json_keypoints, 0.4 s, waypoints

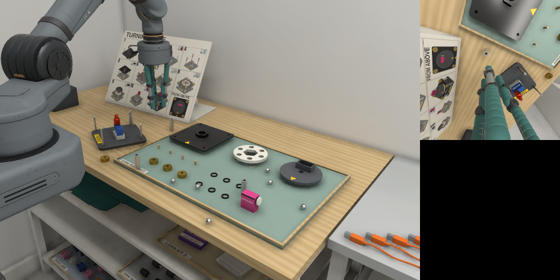R 605 227 898, 0 0 -100, -40 -92 0, 27. Camera -171 -648 1319, 69 58 -43, 64 -77 1
{"arm": {"points": [605.1, 227.3, 1018.0, 614.7, 248.4, 897.9, 595.7, 205.1, 898.1]}}

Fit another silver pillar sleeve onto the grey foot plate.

{"arm": {"points": [631.4, 187.4, 993.2, 641.5, 208.4, 873.2, 622.6, 165.2, 873.3]}}
